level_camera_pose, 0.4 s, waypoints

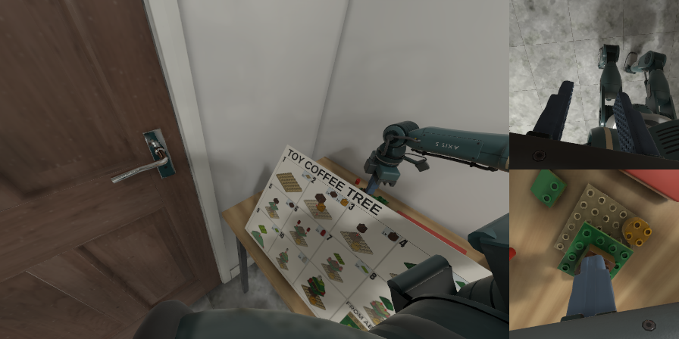R 381 467 444, 0 100 0, -20 0 -98, 0. L -344 54 53, 1 100 0, 95 -1 31, 42. Base. Camera 554, 0 65 76, 100 0 0
R595617361500600500480500402000 L414514263501600500595499531042 B500500500

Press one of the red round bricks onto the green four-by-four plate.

R589615362500600500480500402000 L414513263
